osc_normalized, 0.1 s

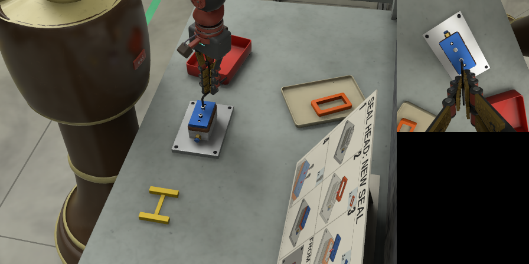R 427 -35 965, -5 2 -100, -95 30 5, 4. Camera 929 -1018 1945, -34 61 -72, 91 42 -8

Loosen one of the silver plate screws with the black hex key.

[-0.041, 0.003, 0.006, -0.014, 0.006, 0.271, 1.00]
